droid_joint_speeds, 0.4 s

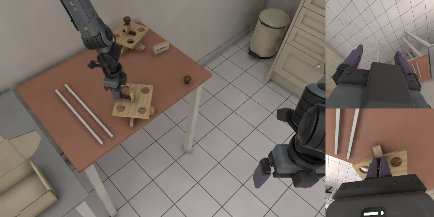R joints -32 78 -60 99 3 -20 4, 0 -477 98, 1 0 -100, -98 19 -1, 11. L joints 24 -9 -40 90 21 -115 21, 463 -32 363, 0 0 -100, 0 -100 0, 94. Torso joints 767. Base. Camera 687 -293 935, -59 0 -81, 0 100 0

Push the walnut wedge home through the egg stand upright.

[0.05, -0.03, 0.00, 0.05, -0.05, -0.07, -0.24, 1.00, 0.00, 0.00, 0.00, 0.00, 0.00, 0.00, 0.00, 0.00, 0.000, 0.000, 0.000, 0.000]
